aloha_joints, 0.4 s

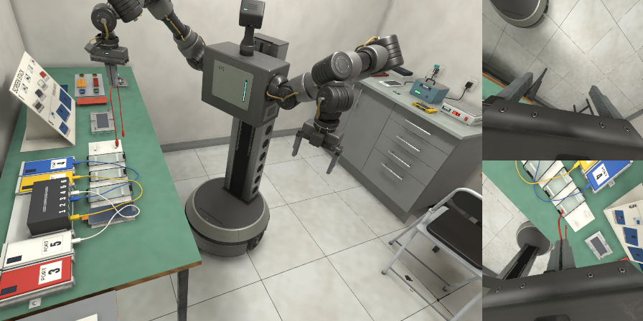R joints 141 9 -136 77 -70 56 -70, 570 -198 329, 0 0 -100, 59 -81 0, 2. L joints -4 131 10 112 -76 39 122, 366 515 273, 0 0 -100, 0 100 0, 110. Torso joints 632. Base. Camera 1097 705 765, -68 -42 -60, -60 79 14
[-0.071, 2.281, 0.175, 1.954, -1.331, 0.677, 2.130, 1.00, 2.462, 0.158, -2.382, 1.336, -1.223, 0.984, -1.217, 0.02, 0.632, 0.000, 0.000, 0.000]

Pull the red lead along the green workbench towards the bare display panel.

[-0.070, 2.281, 0.175, 1.954, -1.331, 0.677, 2.130, 1.00, 2.463, 0.158, -2.382, 1.336, -1.223, 0.984, -1.216, 0.00, 0.632, 0.000, 0.000, 0.000]
